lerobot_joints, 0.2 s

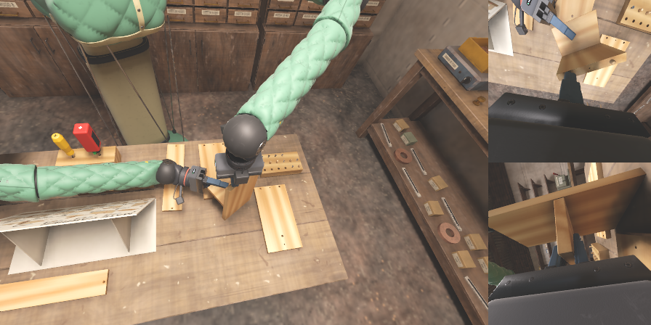R joints 45 36 -95 102 -72 -40 33, 687 47 117, 75 66 1, 1 0 -100, 16. L joints 86 30 -101 101 83 -78 47, 747 29 281, 0 0 -100, 43 90 0, 0. Torso joints 891. Base. Camera 950 -182 868, -35 39 -85, 58 80 13
{"right_j1.pos": 44.8, "right_j2.pos": 36.1, "right_j3.pos": -94.8, "right_j4.pos": 102.2, "right_j5.pos": -72.3, "right_j6.pos": -39.8, "right_j7.pos": 33.2, "right_grip.pos": 14, "left_j1.pos": 85.9, "left_j2.pos": 30.0, "left_j3.pos": -100.8, "left_j4.pos": 101.0, "left_j5.pos": 83.5, "left_j6.pos": -78.1, "left_j7.pos": 46.8, "left_grip.pos": 0, "t1.pos": 891.3, "forward.pos": 0.0, "left.pos": 0.0, "turn_left.pos": 0.0}

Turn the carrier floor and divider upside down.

{"right_j1.pos": 44.9, "right_j2.pos": 36.2, "right_j3.pos": -94.8, "right_j4.pos": 102.7, "right_j5.pos": -71.1, "right_j6.pos": -39.6, "right_j7.pos": 32.5, "right_grip.pos": 0, "left_j1.pos": 86.3, "left_j2.pos": 29.9, "left_j3.pos": -101.6, "left_j4.pos": 101.0, "left_j5.pos": 84.1, "left_j6.pos": -77.6, "left_j7.pos": 46.8, "left_grip.pos": 0, "t1.pos": 888.0, "forward.pos": 0.0, "left.pos": 0.0, "turn_left.pos": 0.0}
